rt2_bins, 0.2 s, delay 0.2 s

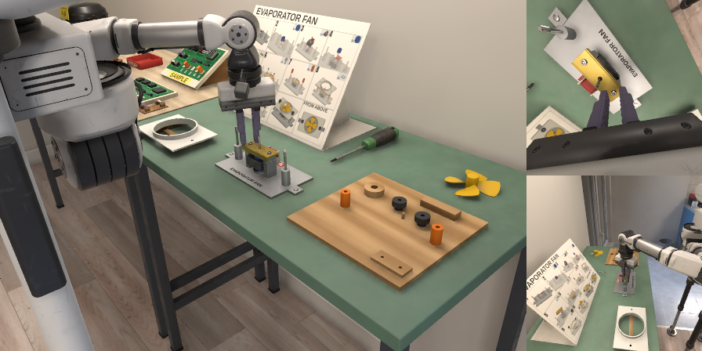R 584 144 66, 0 0 -100, -92 40 0, 18. Base. Camera 96 -648 483, 48 73 -48, 82 -57 -6

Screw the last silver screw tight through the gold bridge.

0 128 128 128 128 128 128 255 128 128 128
